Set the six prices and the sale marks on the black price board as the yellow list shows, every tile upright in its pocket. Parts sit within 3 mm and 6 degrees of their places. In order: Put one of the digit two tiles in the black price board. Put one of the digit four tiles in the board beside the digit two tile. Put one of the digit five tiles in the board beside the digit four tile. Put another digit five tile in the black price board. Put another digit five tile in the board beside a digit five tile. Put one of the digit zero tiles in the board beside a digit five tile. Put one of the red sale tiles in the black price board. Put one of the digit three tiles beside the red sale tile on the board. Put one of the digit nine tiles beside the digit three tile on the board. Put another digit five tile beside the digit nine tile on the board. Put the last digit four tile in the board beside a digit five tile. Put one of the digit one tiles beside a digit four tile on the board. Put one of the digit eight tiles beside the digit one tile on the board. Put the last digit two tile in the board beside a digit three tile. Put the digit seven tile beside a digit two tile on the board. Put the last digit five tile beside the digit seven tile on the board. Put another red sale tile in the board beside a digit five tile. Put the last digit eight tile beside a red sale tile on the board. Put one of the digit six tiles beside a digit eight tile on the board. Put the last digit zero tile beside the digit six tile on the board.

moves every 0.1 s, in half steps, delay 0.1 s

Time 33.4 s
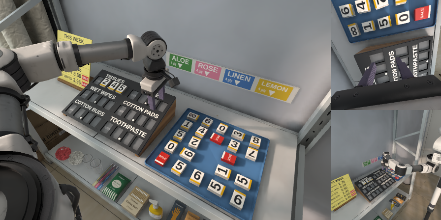C541 R505610387504600507452508413054e425549342

R585560441490498505500
R560574459494500503500
R534580477496500502500
R513564491
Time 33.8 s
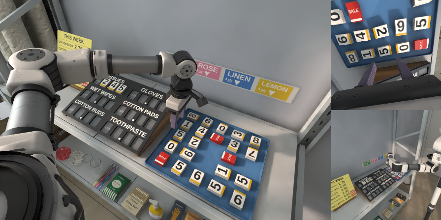C541 R520623376500600501453501412054e436556347

R504540498
R498518500
R498506500
hold
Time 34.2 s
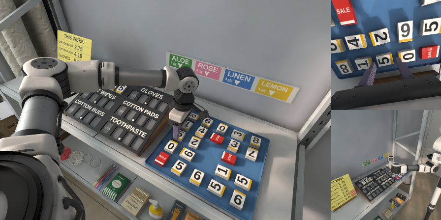C541 R521631375500600500453500412054e436559348

hold
hold
R502510504
R501522506
R502526504
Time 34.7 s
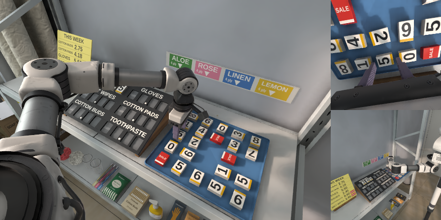C541 R521633376500600500453500412054e437560348

R500522500500500500486
R500514498
R500506500
hold
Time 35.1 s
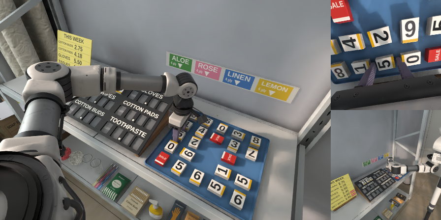C541 R521636376500600500453500412051e437561348

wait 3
R500500500500500500493
hold
R500500500500500500504
hold
R500490500
R500474500
R494444503
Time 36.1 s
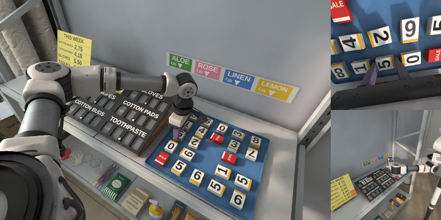C541 R521635376500600500453500412045e437560348

R485412511502500500500
R466396525506500499500e465450481
R440402541510502497500e450456472
R417420557514502495500e431468460
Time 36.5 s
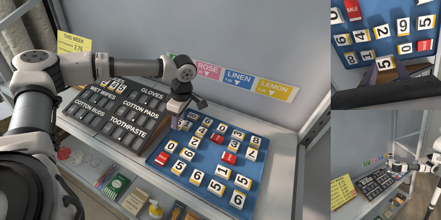C541 R516617380501600504453504412045e430550344

R402442570516502495500
R395462578518502496500
R393480581520502496500
R403500574518500496500
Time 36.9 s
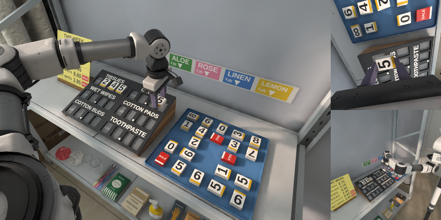C541 R492605397506598518451518415045e415548335

R422520566514500497500
R450532548510502499500
R478534528
R493526511
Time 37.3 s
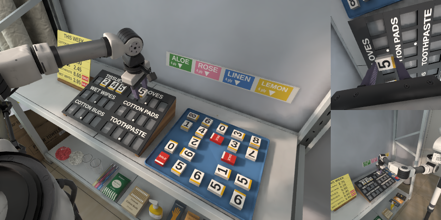C541 R481610407507597525451525417045e410552332

R500512504502500500500
hold
hold
R502508502
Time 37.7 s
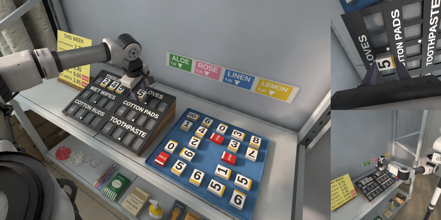C541 R480612408507596526451526417045e410553332

R503516506
R505518506
R506514504502500500500
R506508502
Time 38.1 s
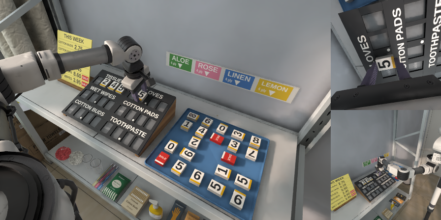C541 R481615409507596526451526417045e411555333

R506506502500500498500
R504508502501502492500
R500510502501504486510
R500506502501504488509
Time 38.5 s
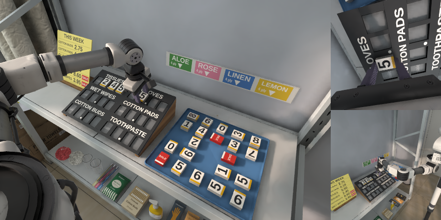C541 R482617410511596527452529417045e410558332

hold
hold
hold
hold
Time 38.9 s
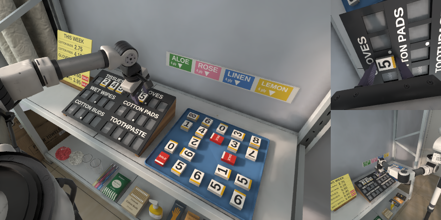C541 R482617410515595527452531418054e409559331

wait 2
R499484494
R503470482500504500500
R523464460500514504500
R547470440499526510500
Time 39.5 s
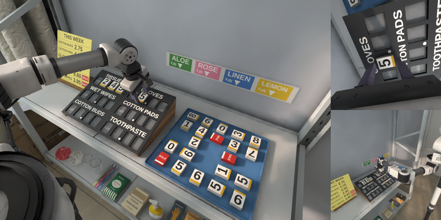C541 R483613407515595527450531419054e408556330

R573482424499536514500
R589494415499544516500
R596506410497548516500
R598512412495548516500e555494541
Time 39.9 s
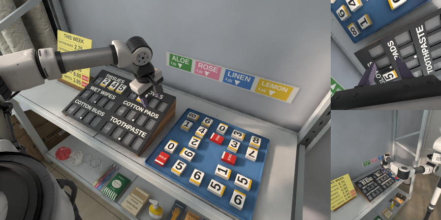C541 R499610391512597523426524437054e414550335

R598514412495548514500
R598516414495548514500
R598518414495548512500
R600522414495548512500
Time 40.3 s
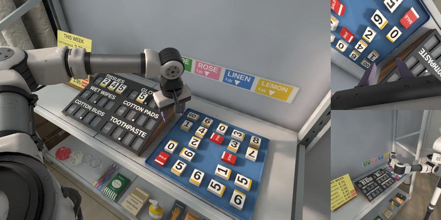C541 R520613372508598516407513467054e429549344

R600524414495550512500
R599524416493550509500
R597524416493548507500
R597526418493546507500
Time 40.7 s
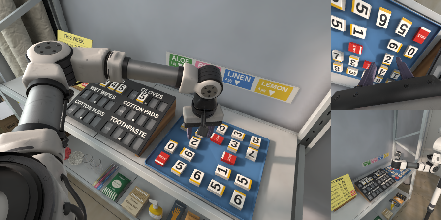C541 R541618353505599509400505502054e452550351

R597528418493548507500
R597530420491548507500
R586532427492542505500
R571534440494534503500
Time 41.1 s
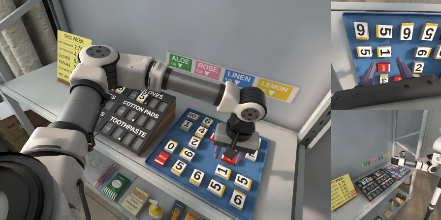C541 R562624336501600502407500536054e476555353

R547532462496522502500
R524526482498512500500
R509514493
R502504498
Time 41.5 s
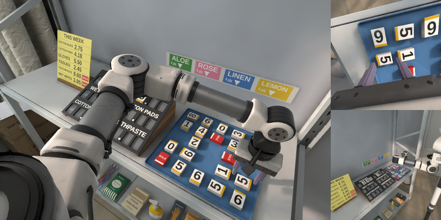C541 R570631328500600500413500550054e485558352

hold
hold
hold
R502512502e502516500
R504524502e504522500
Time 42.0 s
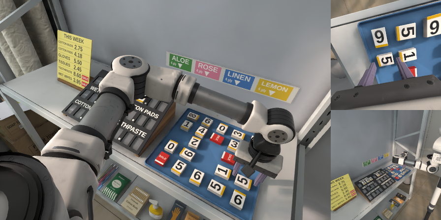C541 R570631328500600500413500549054e485559352

R502526502
R500522500500500500486
R500514500
hold
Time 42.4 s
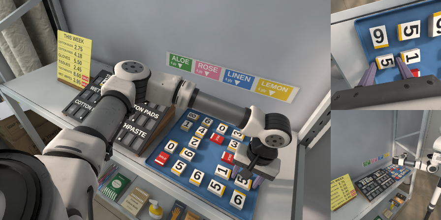C541 R571636329500600500413500549052e485562352

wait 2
R500502500500500500493
hold
R500502500500500500504
hold
R500498500
R498484502500496500500
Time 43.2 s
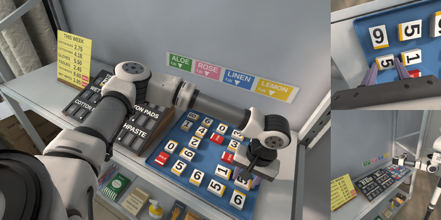C541 R571636329500600500413500549045e485562352

R494468505500490498500
R481456516502468498500
R467452529502444498500
R457458539502426496500
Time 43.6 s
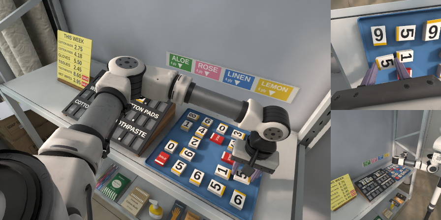C541 R567628332501600501404501528045e480557353

R450466544502418494500
R448472544501414494500
R448476544501414494500
R450480544501416494500
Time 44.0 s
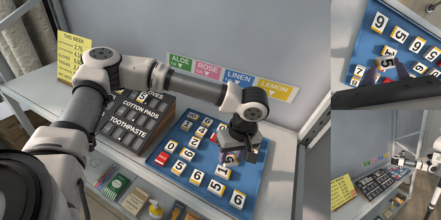C541 R556621342504600504406505467045e465553353

R452484544501416494500
R452484544499416494500
R450484544499414492500
R448486544499414490500
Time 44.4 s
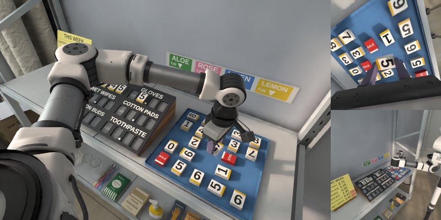C541 R546618351506600506444509418045e452550352

R448486544499414490500
R450486546497414490500e443502483
R450488546495414490500
R450490544495414490500
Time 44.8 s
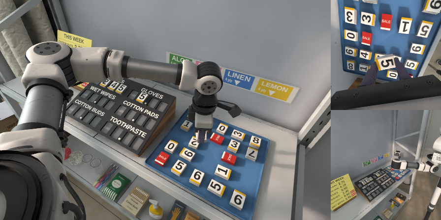C541 R535615361510599509504508400045e440550348

R450488544495414490500
R450488546495416488500
R450490546495416488500
R450490544495416488500
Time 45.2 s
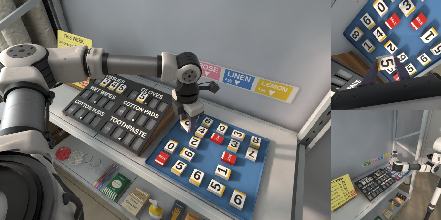C541 R524613371512599511563501422045e429550344

R452490542495418488500
R452492544493418485500
R450492546491416485500
R450492546491416485500e466508479
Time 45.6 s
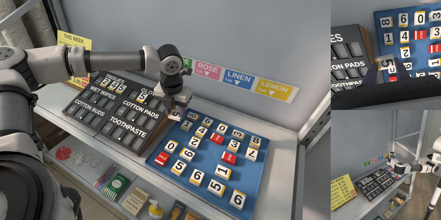C541 R513611380515598514596489473045e421550339

R450492546491416485500e469514481
R450494544491416483500e470508479
R452496544489416483500e475502482
R452498546489418483500e475506482
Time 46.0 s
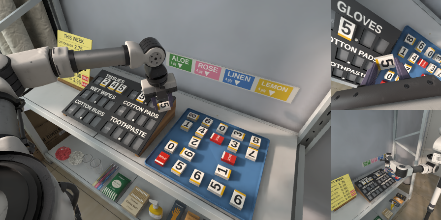C541 R503609390517597516591478535045e415551335

R452498546489418483500
R458502541491428483500
R467506535491440485500
R480512524495460492500
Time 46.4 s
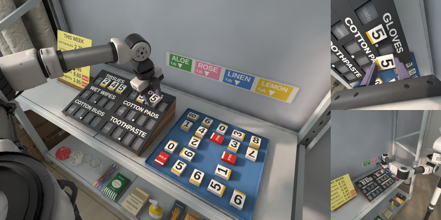C541 R494610399520596519558473577045e411553333

R491516515496478496500
hold
R500504502500498500500
hold
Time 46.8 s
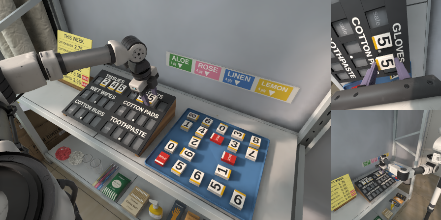C541 R492612401520596519549473583045e411555333

hold
R504508502
R506516504500502498500
R505516506
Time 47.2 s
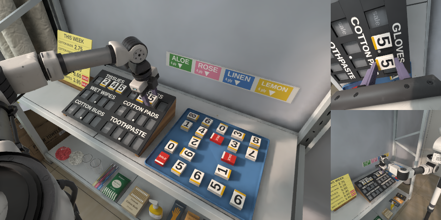C541 R493614401520596519549473583045e412556333

R501512506
R501508506
R499508506502498500500
R500508504508496503500
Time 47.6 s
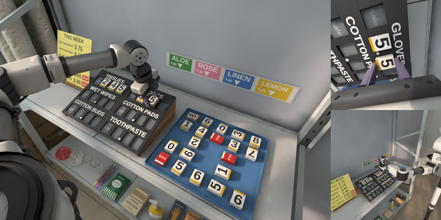C541 R493616403520596520549473583045e412557334

R502508500514496505510
R502506500510498505509
R502504500504498502500
hold
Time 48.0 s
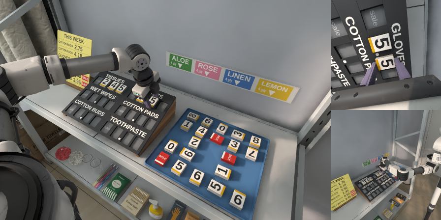C541 R494617403517595526548468582055e412556333

R500500500
hold
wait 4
R498486496
R501470490
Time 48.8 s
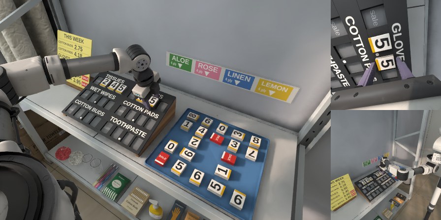C541 R494617403517595526548469582054e412555333

R519460484498502502500
R544460478496502504500
R578470476491502507500
R604484475489500507500
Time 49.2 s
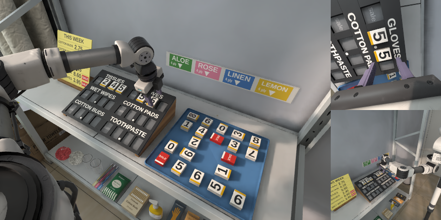C541 R500609399516596524549471582054e418550337

R620498476487500509500
R622506478487502509500
R622514478487502509500
R620518480487502507500
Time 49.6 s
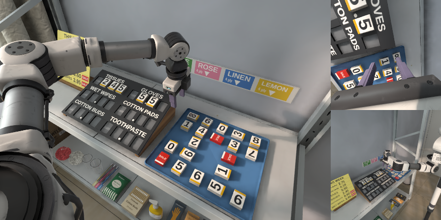C541 R525609394509598515551482584054e441548349

R620524480487502507500
R618532482489502507500
R616542484489502507500
R608550485489500507500
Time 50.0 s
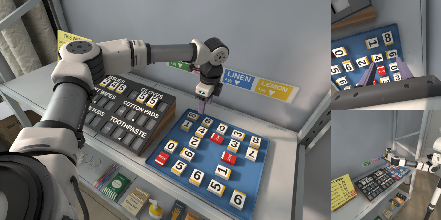C541 R554616389503600504553495584054e469552353

R581560489494500505500
R551566492496502502500
R524554498
R508536501500500500500
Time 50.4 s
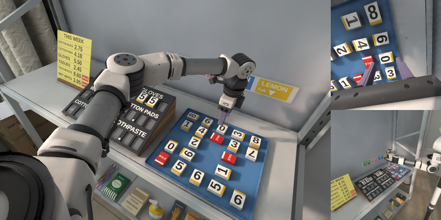C541 R566628387500600500554500584054e484560353

R502516500
hold
hold
hold
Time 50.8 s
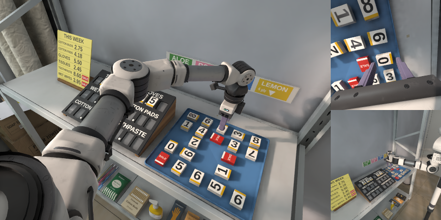C541 R567631387500600500554500584054e484561353

hold
R498512498
R499524494500502500500
R499528494
R500524498500500500486
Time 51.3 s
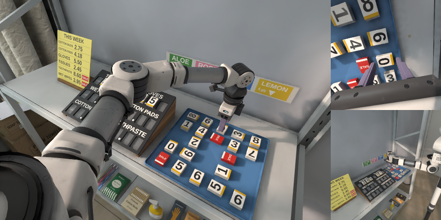C541 R567634386500600500555500584054e484562353

R500514500
R500506500
hold
hold
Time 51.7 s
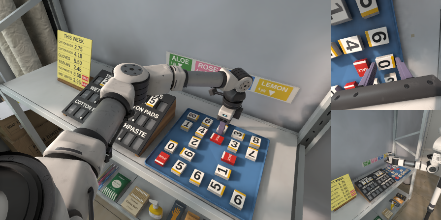C541 R567637386500600500554500584045e484563353

hold
R500502500500500500493
hold
R500502500500500500504
hold
R500498500
R498484500500502500500
R494466501500508500500
R476446504502532498500
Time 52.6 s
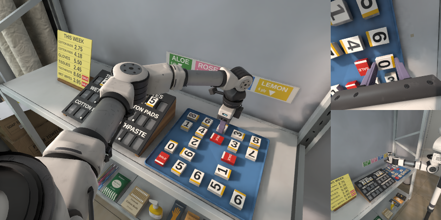C541 R566633386500600500556500583045e483562353

R457438504506556499500
R443442505506574501500e433474504
R437454505506584502500e428476500
R435466507508586503500e430478498
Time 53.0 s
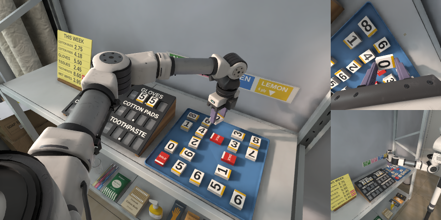C541 R555621387502600505589497545045e470555354

R435470507508586505500e430482494
R437470507508586505500
R437472507509586507500
R435476509509588507500
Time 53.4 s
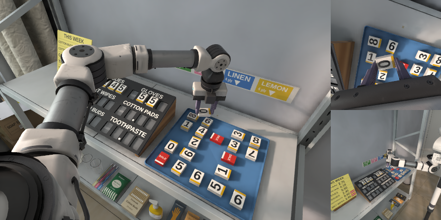C541 R540614389503599511597500475045e455551352

R433478508509588509500
R435480507509586511500
R437480507509584511500
R437482507509586511500
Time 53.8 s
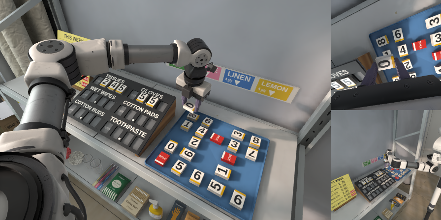C541 R526610391505599516563510423045e441548348

R437484509511586513500
R437486509511586515500
R435488509511586517500
R437492511513584517500
